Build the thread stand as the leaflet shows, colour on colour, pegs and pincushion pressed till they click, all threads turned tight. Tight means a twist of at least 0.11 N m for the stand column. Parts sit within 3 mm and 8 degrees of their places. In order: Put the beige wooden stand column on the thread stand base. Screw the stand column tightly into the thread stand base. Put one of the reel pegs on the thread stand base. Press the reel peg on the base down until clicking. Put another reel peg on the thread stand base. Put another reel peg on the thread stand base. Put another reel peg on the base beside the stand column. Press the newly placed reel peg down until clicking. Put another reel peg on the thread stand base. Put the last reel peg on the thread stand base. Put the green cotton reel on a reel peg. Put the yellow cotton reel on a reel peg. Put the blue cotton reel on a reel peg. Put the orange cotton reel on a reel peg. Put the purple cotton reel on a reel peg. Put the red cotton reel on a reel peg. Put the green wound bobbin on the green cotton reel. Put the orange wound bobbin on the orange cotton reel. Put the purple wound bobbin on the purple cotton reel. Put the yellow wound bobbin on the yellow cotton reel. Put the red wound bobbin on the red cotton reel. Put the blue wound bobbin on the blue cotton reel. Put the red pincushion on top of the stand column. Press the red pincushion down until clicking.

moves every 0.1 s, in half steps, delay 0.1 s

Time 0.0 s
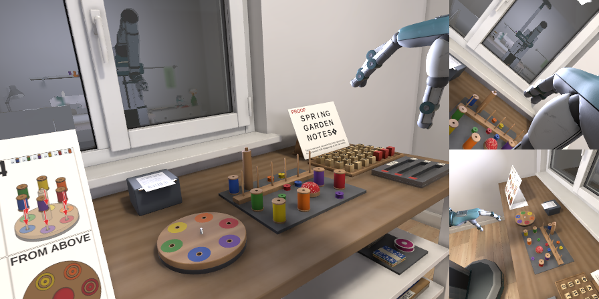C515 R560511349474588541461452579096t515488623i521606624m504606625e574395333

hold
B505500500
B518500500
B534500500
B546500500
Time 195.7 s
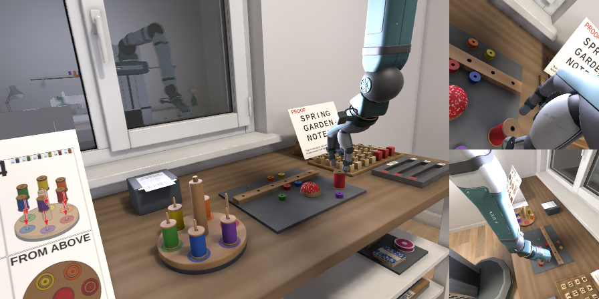C515 R571560417500600500482500598023t515520624i515573626m507543574e583421373

R502500500
hold
R500506500
R500518500
R500528500
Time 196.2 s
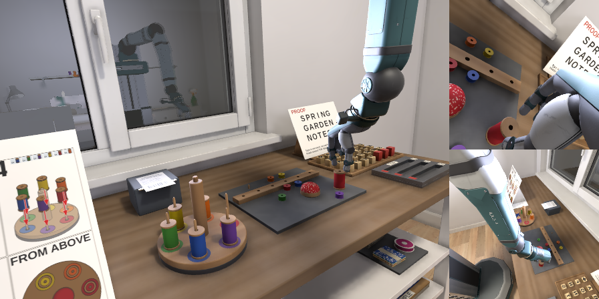C515 R572560417500600500482500598023t515520624i515573626m507543574e584421373

R500528500
R500520500
hold
hold
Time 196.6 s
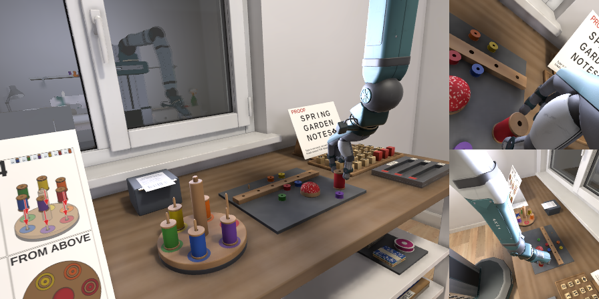C515 R572566417500600500482500598023t515520624i515573626m507543574e583426373

hold
Rt500505500i500494500
hold
Rt500505500i500493500
Rt500504500i500493500
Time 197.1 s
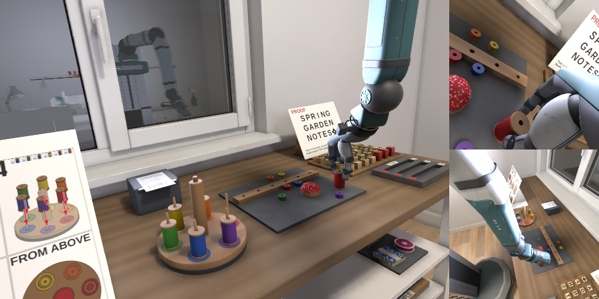C515 R572566417500600500482500598017t515524624i515569626m507543574e583427373

Rt500501500i500497499
Rt500504499i501494498
R500500500500500500500t501509498i502491497m500500497
Rt501511497i502490497
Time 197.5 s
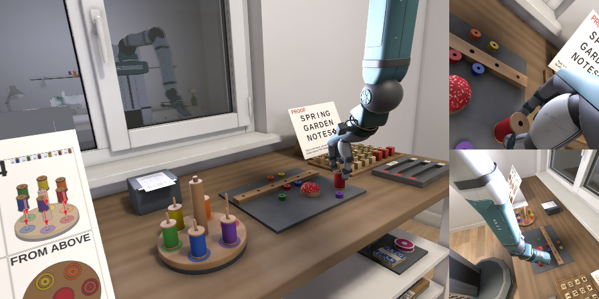C515 R571566417500600500482500598015t515524625i515566625m507544574e583427373

R494492496m500500497
R487476487500496500500t501511498m500500497
R468462474500492500500t501511498i501490498m500500497
R443458456500486500500m500500497
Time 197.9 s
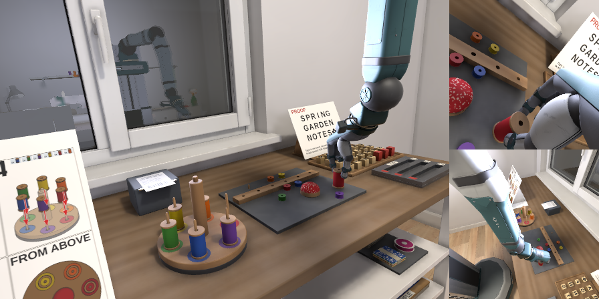C515 R570564416500600500481500598014t515525624i516565625m507544570e583424373

R421458447500480500500
R409460442500476500500m500500497
R405462444500476500500
R401462446500474500500m500500497
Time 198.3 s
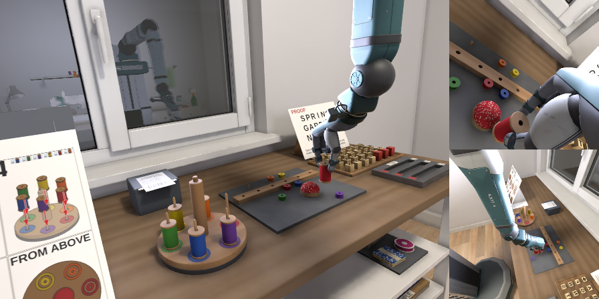C515 R556555406500600501468500595014t515526624i515565626m507544567e572415369

R399462446498474500500
R397464446498474500500
R395464447500474502500m500501499
R397464450500476502500
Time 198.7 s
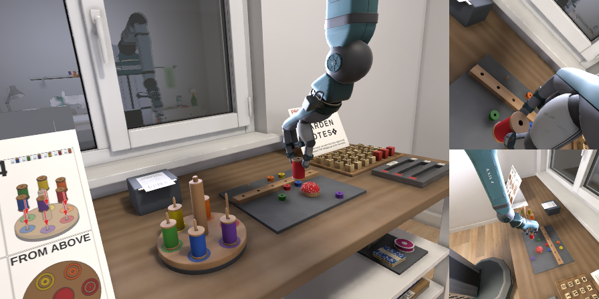C515 R536547395500600500450500587014t515526624i515565626m507544564e559407361

R395464449498476500500
R395468449498476500500
R397470452500476500500
R401474452500478500500
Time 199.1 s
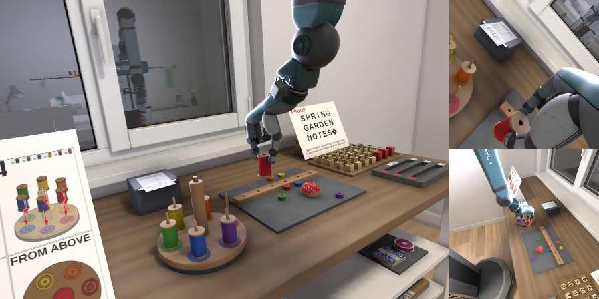C515 R515540385500600500436500577014t515526624i515565626m507545563e548401351

R414480459500482502500
R438490468500486502500
R463496480500492500500
R483498491
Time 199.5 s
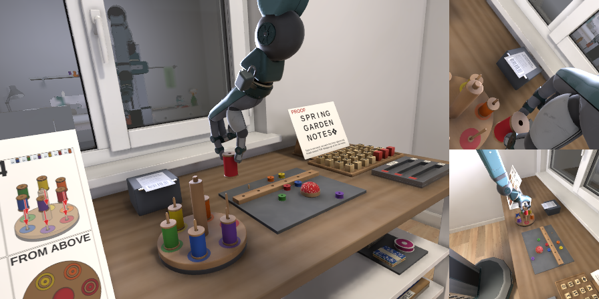C515 R498536377500600500426500567014t515526624i515565626m507545563e541399343

hold
hold
hold
R500518500500500500500
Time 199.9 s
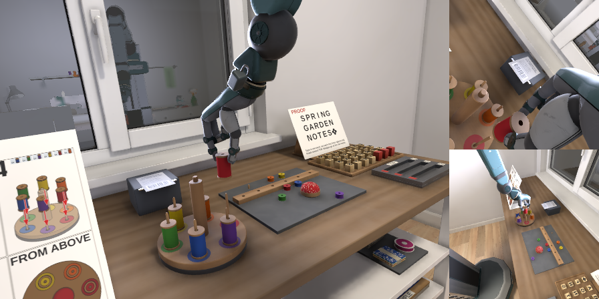C515 R496536376500600500425500566014t515526624i515565626m507545563e540399342

R500536500
R500542502
R500538502
R500532500
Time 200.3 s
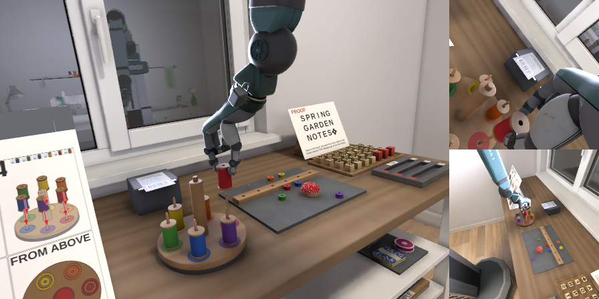C515 R495542376500600500425500566014t515526624i515565626m507545563e538404343

R500526500
R500528500
R502538500
R502554500
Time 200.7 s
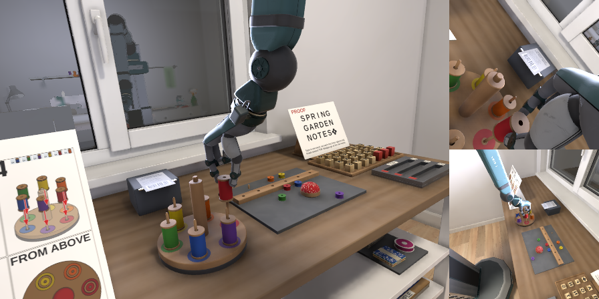C515 R495549376500600500425500566014t515526624i515565626m507545563e537410344

R502564502
R502556500
R502540500
R500520500
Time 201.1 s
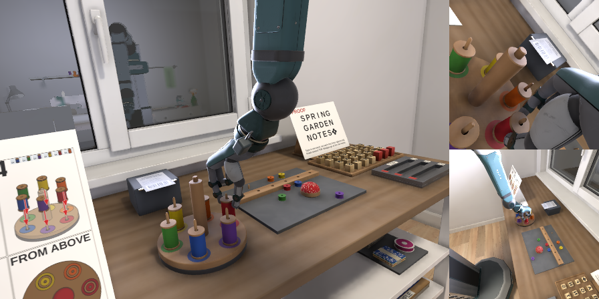C515 R496561376500600500425500566014t515526624i515566626m507545563e536421346

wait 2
Rt501508498i501492498
Rt500503499i500497499
R500498500t500499500i500501500
Rt500497500i500503500
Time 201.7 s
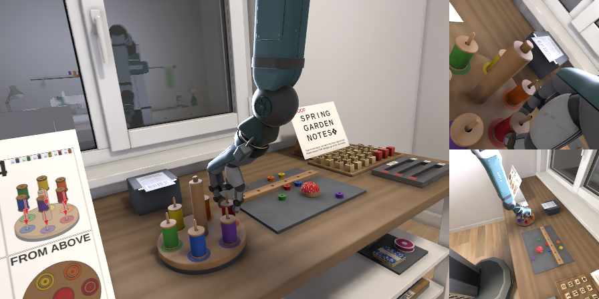C515 R496562376500600500425500566015t515525624i515566626m507545563e535424346

Rt500495500i500505500
Rt500494500i500507500m500499505
Rt500498500i500505500m500500506
Ri500502500m500500506
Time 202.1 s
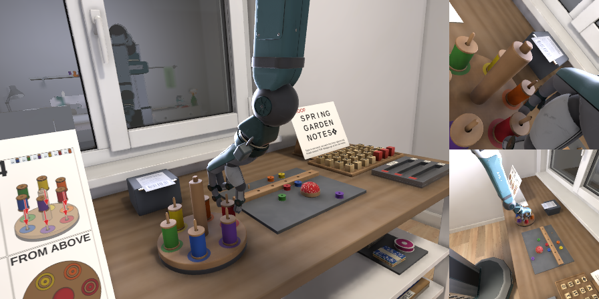C515 R496562376500600500425500566022t515521624i515571626m507544564e535424346

R502500502m499500506
R513498511500504500500m499499505
R527498522500508500500
R544502539500512500500
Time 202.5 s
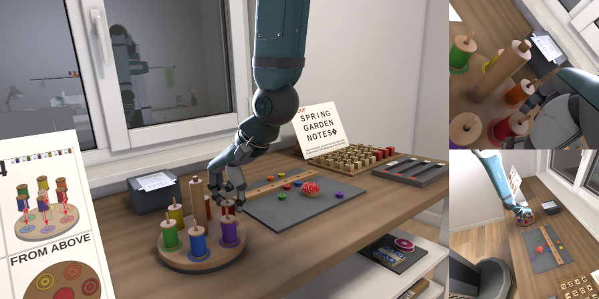C515 R497562377500600500426500567023t515520624i515574626m506544572e536424347

R559506554500516500500
R570510562500520500500
R574512565500522500500
R578514567500522500500
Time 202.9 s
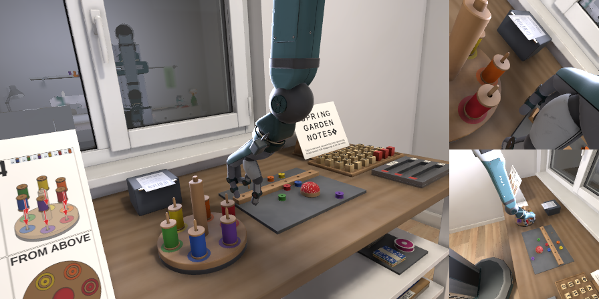C515 R508563387500600500434500575023t515520624i515574626m506543573e542424353

R578514567500522500500
R572512565500520500500
R565510558500516500500
R549510543502512500500
